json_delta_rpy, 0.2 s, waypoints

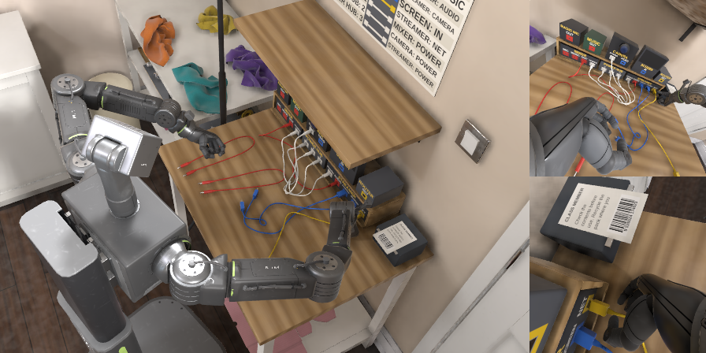R 664 -257 34, 66 51 -56, -17 -62 -76, 11, tips 15 23 90, 14 56 92, 5 36 62, -8 34 56, -18 33 50. L 430 122 193, -22 -86 -47, -91 1 41, 10, tips 15 -23 91, 15 -55 91, 6 -37 63, -8 -34 55, -18 -33 50. Base. Camera -209 -679 1395, 45 42 -78, 72 -69 4

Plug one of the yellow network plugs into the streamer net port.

{"right": {"position": {"x": 7.5, "y": 4.0, "z": -3.9}, "rotation": {"roll": 0.0, "pitch": 0.0, "yaw": -0.3}, "grip": 0.13, "thumb": {"thumb_x": 0.1, "thumb_y": -0.1, "thumb_z": 0.0}, "index": {"index_x": 0.0, "index_y": 0.3, "index_z": -0.1}, "middle": {"middle_x": 0.0, "middle_y": 0.0, "middle_z": 0.1}, "ring": {"ring_x": 0.0, "ring_y": 0.0, "ring_z": 0.1}, "little": {"little_x": 0.1, "little_y": 0.0, "little_z": 0.1}}, "left": {"position": {"x": -0.1, "y": -0.1, "z": 0.1}, "thumb": {"thumb_x": 0.0, "thumb_y": 0.9, "thumb_z": 0.0}, "index": {"index_x": -0.3, "index_y": -0.6, "index_z": -0.2}, "middle": {"middle_x": 0.0, "middle_y": -0.1, "middle_z": -0.7}, "ring": {"ring_x": -0.1, "ring_y": 0.1, "ring_z": -0.4}, "little": {"little_x": 0.2, "little_y": 0.0, "little_z": -0.4}}}
